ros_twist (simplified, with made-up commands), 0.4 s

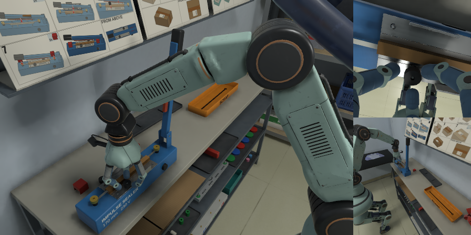R 448 163 927, 0 0 -100, -27 -96 0, 31, tips 0 -25 147, 19 10 146, -20 12 146. Base. Camera 51 498 1489, 47 -68 -57, -82 -58 1

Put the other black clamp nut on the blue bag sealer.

twist: {linear: {x: 0.000, y: 0.000, z: 0.012}, angular: {x: 0.00, y: 0.00, z: 0.00}}
gripper: {position: 0.033}
thumb: {thumb_x: 0.000, thumb_y: 0.000, thumb_z: 0.000}
index: {index_x: 0.002, index_y: 0.003, index_z: 0.003}
middle: {middle_x: 0.002, middle_y: -0.001, middle_z: 0.000}
cmd_vel: {linear: {x: 0.000, y: 0.000}, angular: {z: 0.000}}
